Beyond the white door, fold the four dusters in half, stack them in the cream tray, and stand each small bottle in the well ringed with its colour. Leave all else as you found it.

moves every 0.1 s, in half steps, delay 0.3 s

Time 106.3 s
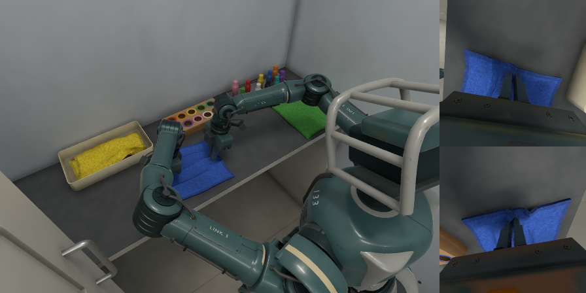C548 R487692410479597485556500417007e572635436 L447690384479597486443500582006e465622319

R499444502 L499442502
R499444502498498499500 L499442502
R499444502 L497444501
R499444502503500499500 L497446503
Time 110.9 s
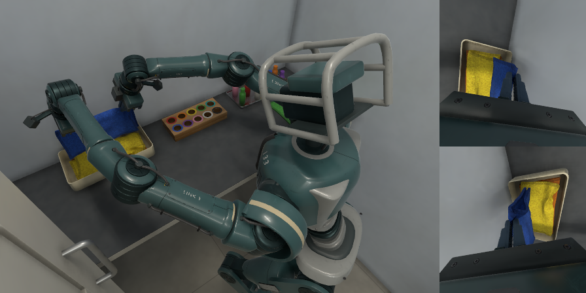C548 R411648428452584526548550428004e509616436 L372647401452584525451451572006e451618336

hold
hold
hold
hold
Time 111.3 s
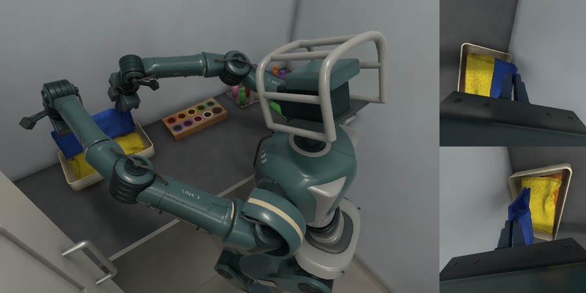C548 R410648428452584526549550428004e506616437 L371646400452584525451451572006e449618336

hold
hold
hold
hold
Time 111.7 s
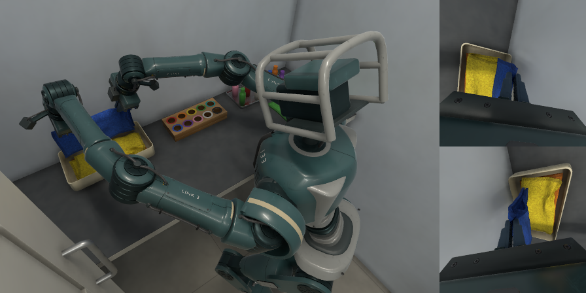C548 R409648428452584526549550428004e506616437 L371647401452584525451451572006e449618336

hold
R497502505504500502500 L497502505504500502500
R495504511506500505500 L495504511506500505500
R491508516510498507500 L491508516510500507500
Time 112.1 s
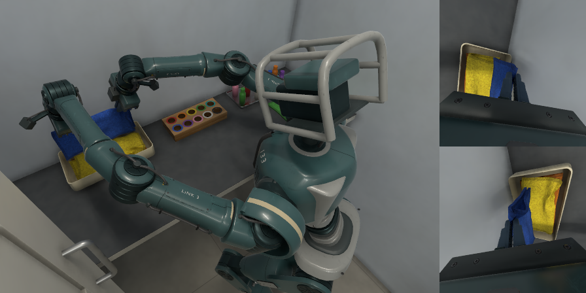C548 R409648428452584526549550428004e505616437 L371647401452584525451451572006e449618336

R488510521512498508500 L489512519512500508500
R486516520512500508500 L488518521512500508500
R487520518510500507500 L489520519510500507500
R489520515506500505500 L491520516508500506500
